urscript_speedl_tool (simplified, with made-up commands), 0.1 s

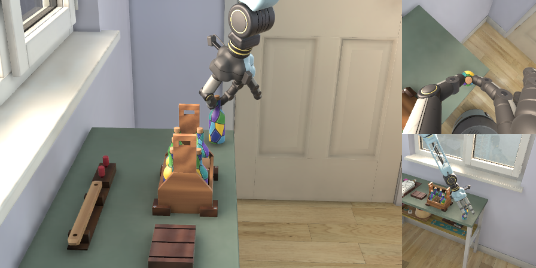R 50 542 1369, -25 89 38, 79 -4 61, 12, tips 0 -20 175, 30 118 163, 0 15 177, -30 117 164. Base. Camera 670, 0 42 91, 100 -1 0

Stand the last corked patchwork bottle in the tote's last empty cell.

speedl(in_tool([-0.016, -0.033, -0.075, -0.04, -0.01, 0.08]), a=5)
rq_move(254)
set_thumb([0.000, 0.000, 0.000])
set_index([0.000, -0.023, 0.019])
set_middle([0.000, 0.000, 0.000])
set_ring([0.000, -0.032, 0.024])
set_base([0.000, 0.000, 0.00])
